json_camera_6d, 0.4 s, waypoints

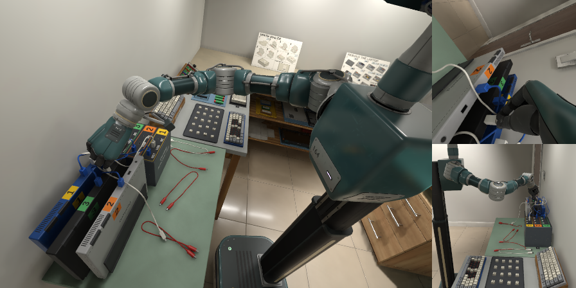R -305 55 554, -57 55 61, -15 66 -74, 0, tips 12 41 126, 18 50 125, 6 45 63, -10 43 56, -22 42 51. Base. Camera 716, 16 -72 -68
{"arm": {"position": [-0.305, 0.055, 0.554], "rotation": [0.805, 0.515, 0.296, -0.151, 0.659, -0.737], "gripper": 0.000, "thumb": [0.012, 0.041, 0.126], "index": [0.018, 0.050, 0.125], "middle": [0.006, 0.045, 0.063], "ring": [-0.010, 0.043, 0.056], "little": [-0.022, 0.042, 0.051]}, "base": [0.000, 0.000, 0.000]}

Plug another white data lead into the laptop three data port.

{"arm": {"position": [-0.304, 0.052, 0.551], "rotation": [0.804, 0.515, 0.297, -0.151, 0.660, -0.736], "gripper": 0.000, "thumb": [0.015, 0.049, 0.123], "index": [0.018, 0.045, 0.123], "middle": [0.006, 0.045, 0.063], "ring": [-0.010, 0.043, 0.058], "little": [-0.021, 0.041, 0.053]}, "base": [0.000, 0.000, -0.001]}
